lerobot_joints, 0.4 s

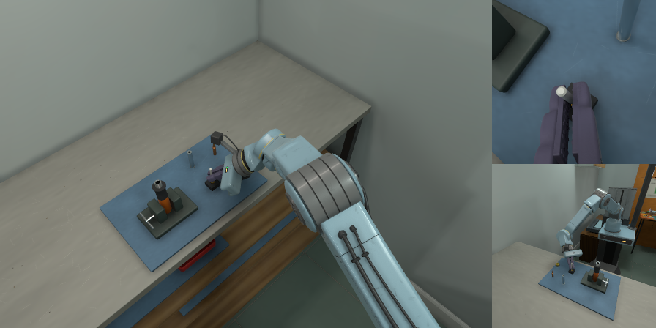R joints 11 60 -19 76 74 68 39, 762 -121 49, 62 53 -58, 65 -76 0, 5. Torso joints 523. Base. Camera 268 225 825, 46 -43 -78, -70 -71 -2
{"j1.pos": 10.7, "j2.pos": 60.5, "j3.pos": -18.9, "j4.pos": 76.0, "j5.pos": 73.7, "j6.pos": 68.0, "j7.pos": 39.0, "grip.pos": 6, "t1.pos": 523.5, "forward.pos": 0.0, "left.pos": 0.0, "turn_left.pos": 0.0}

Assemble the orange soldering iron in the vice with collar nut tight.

{"j1.pos": 9.4, "j2.pos": 55.9, "j3.pos": -20.1, "j4.pos": 76.7, "j5.pos": 70.7, "j6.pos": 68.7, "j7.pos": 43.4, "grip.pos": 0, "t1.pos": 523.5, "forward.pos": 0.0, "left.pos": 0.2, "turn_left.pos": 0.0}
